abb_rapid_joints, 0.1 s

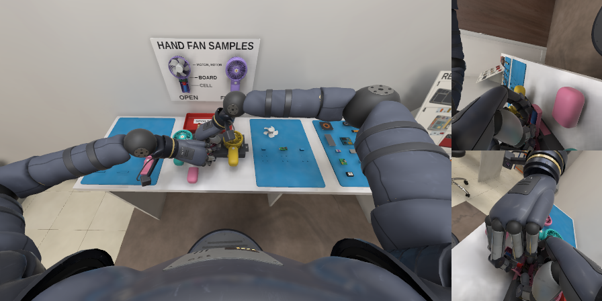R joints 87 22 -100 97 98 -47 -17, 458 53 45, -5 -5 -100, 5 100 -5, 10, tips 17 29 106, 17 65 108, 6 44 74, -10 41 64, -22 39 59. L joints 58 56 -75 129 73 -41 -57, 422 64 60, 57 -24 -79, 39 92 0, 18, tips 15 -31 124, 24 -63 125, 7 -63 125, -10 -40 66, -21 -39 60. Torso joints 622. Base. Head -2 55. Camera 122 -2 522, 57 -2 -82, -4 -100 0
T_ROB_R: MoveAbsJ [86.7,22.4,-99.5,96.9,98.1,-47.2,-16.9], vmax, fine, tool0;
T_ROB_R: g_MoveTo 10.3;
T_ROB_R: Set_thumb [17.5,28.8,106.5];
T_ROB_R: Set_index [17.5,64.5,108.0];
T_ROB_R: Set_middle [5.9,43.7,73.7];
T_ROB_R: Set_ring [-9.9,40.5,63.8];
T_ROB_R: Set_little [-21.8,39.1,58.6];
T_ROB_L: MoveAbsJ [58.0,56.3,-75.0,129.4,72.7,-40.6,-57.3], vmax, fine, tool0;
T_ROB_L: g_MoveTo 17.8;
T_ROB_L: Set_thumb [14.7,-30.5,124.1];
T_ROB_L: Set_index [23.7,-63.4,125.4];
T_ROB_L: Set_middle [6.7,-63.4,125.4];
T_ROB_L: Set_ring [-9.8,-40.2,66.0];
T_ROB_L: Set_little [-21.4,-39.0,59.6];
Set_torso [621.6];
Set_base [0.0,0.0,0.0];
Set_head [-2.0,55.0];

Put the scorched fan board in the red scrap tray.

T_ROB_R: MoveAbsJ [86.4,22.3,-99.6,96.6,98.0,-47.1,-17.1], vmax, fine, tool0;
T_ROB_R: g_MoveTo 10.7;
T_ROB_R: Set_thumb [17.4,28.3,107.0];
T_ROB_R: Set_index [18.0,63.7,108.0];
T_ROB_R: Set_middle [5.7,43.8,74.0];
T_ROB_R: Set_ring [-9.9,40.6,65.1];
T_ROB_R: Set_little [-21.6,39.2,58.7];
T_ROB_L: MoveAbsJ [57.8,55.9,-75.3,129.2,72.2,-40.8,-57.1], vmax, fine, tool0;
T_ROB_L: g_MoveTo 21.5;
T_ROB_L: Set_index [24.8,-70.0,126.7];
T_ROB_L: Set_middle [6.0,-63.6,124.7];
T_ROB_L: Set_ring [-9.7,-40.3,65.9];
T_ROB_L: Set_little [-21.2,-39.0,60.1];
Set_base [0.1,0.0,0.0];
Set_head [-1.9,54.9];
